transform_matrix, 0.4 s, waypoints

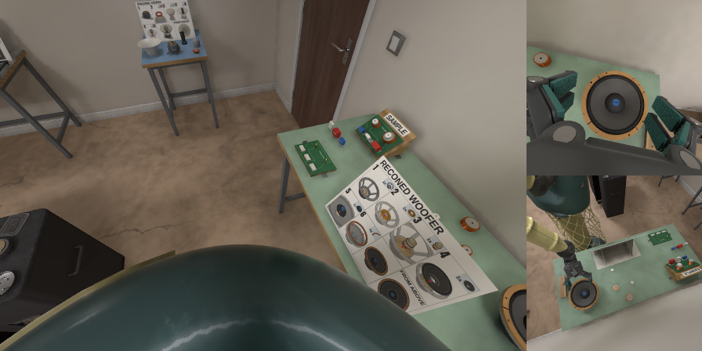R 548 -555 248, 43 -46 -78, -72 -69 1, 112. Base. Camera 113 38 808, 51 32 -80, 53 -85 0
matrix: 0.542 -0.724 0.427 0.548 -0.561 -0.690 -0.457 -0.555 0.626 0.008 -0.780 0.248; gripper: 0.112
base: 0.000 0.000 0.000

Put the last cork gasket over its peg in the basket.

done
